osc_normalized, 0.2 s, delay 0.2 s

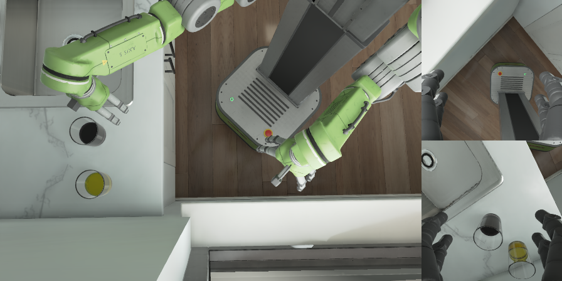R 578 -265 178, 6 -9 -99, -20 97 -10, 121, tips 18 -69 147, 18 68 147, -18 68 147, -18 -68 147. L 351 193 113, 9 3 -100, -1 -100 -3, 126, tips 18 74 147, 18 -74 147, -18 -74 147, -18 74 147. Camera 527 82 1016, -9 -8 -99, -70 72 1

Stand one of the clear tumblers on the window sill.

[0.012, 0.013, -0.025, -0.195, -0.108, 0.346, -0.30, 0.000, 0.119, 0.014, 0.000, -0.186, 0.016, 0.000, -0.186, 0.016, 0.000, 0.186, 0.016, 0.052, -0.020, 0.214, 0.046, -0.206, -0.012, -1.00, 0.000, 0.000, 0.000, 0.000, 0.000, 0.000, 0.000, 0.000, 0.000, 0.000, 0.000, 0.000]
